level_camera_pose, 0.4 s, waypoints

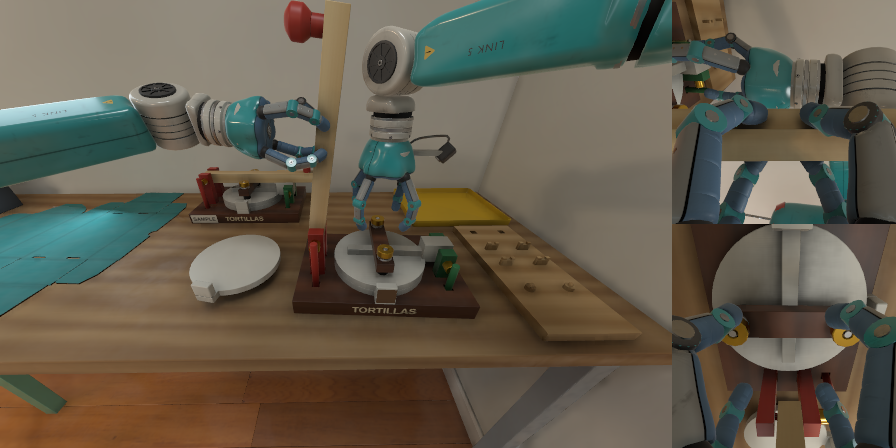R 77 190 344, 0 100 0, -73 0 -69, 80, tips 0 -47 123, 46 0 123, 0 46 123, -46 0 123. L -21 62 342, 99 12 -3, 10 -70 71, 37, tips 0 25 122, 25 0 122, 0 -25 122, -25 0 122. Base. Head 14 31. Camera 327, 0 52 85, 100 0 0
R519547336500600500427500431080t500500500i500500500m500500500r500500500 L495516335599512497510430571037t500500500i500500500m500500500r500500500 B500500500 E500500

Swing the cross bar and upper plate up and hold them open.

R521557335500600500427500432066t500508500i493500500m500493500r507500500 L495515335599512497510430571021t500475486i465500478m500535478r535500478
